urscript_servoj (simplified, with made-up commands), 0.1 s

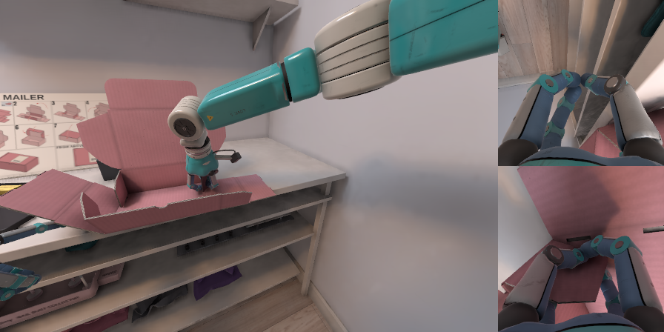R joints 82 17 -89 58 -114 67 132, 607 -76 819, 37 -13 -92, -35 90 -27, 3, tips 0 3 118, 8 0 116, 0 19 119, -16 0 117. L joints 55 64 -78 109 -122 44 118, 463 244 781, 34 -28 -90, 63 77 0, 4, tips 0 9 124, 9 0 123, 0 -9 123, -95 0 109. Torso joints 430. Base. Head -21 23. Camera 161 -33 1059, 86 -33 -39, -36 -93 0
right: servoj([1.4332, 0.2980, -1.5471, 1.0067, -1.9822, 1.1779, 2.2960])
right: rq_move(249)
right: set_thumb([0.000, 0.003, 0.118])
right: set_index([0.008, 0.000, 0.116])
right: set_middle([0.000, 0.019, 0.119])
right: set_ring([-0.016, 0.000, 0.117])
left: servoj([0.9587, 1.1214, -1.3689, 1.9101, -2.1360, 0.7732, 2.0557])
left: rq_move(247)
left: set_thumb([0.000, 0.009, 0.124])
left: set_index([0.009, 0.000, 0.123])
left: set_middle([0.000, -0.009, 0.123])
left: set_ring([-0.095, 0.000, 0.109])
set_torso([0.430])
set_base([0.000, 0.000, 0.0000])
set_head([-0.3712, 0.4045])

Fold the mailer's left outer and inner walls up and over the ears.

right: servoj([1.4150, 0.2774, -1.5547, 0.9650, -1.9737, 1.1696, 2.2712])
right: rq_move(255)
right: set_thumb([0.000, 0.018, 0.106])
right: set_index([-0.003, 0.000, 0.108])
right: set_middle([0.000, 0.004, 0.111])
right: set_ring([-0.003, 0.000, 0.110])
left: servoj([0.9781, 1.1192, -1.3761, 1.8968, -2.0893, 0.7781, 2.0142])
left: rq_move(248)
left: set_thumb([0.000, 0.008, 0.123])
left: set_middle([0.000, -0.008, 0.123])
left: set_ring([-0.098, 0.000, 0.107])
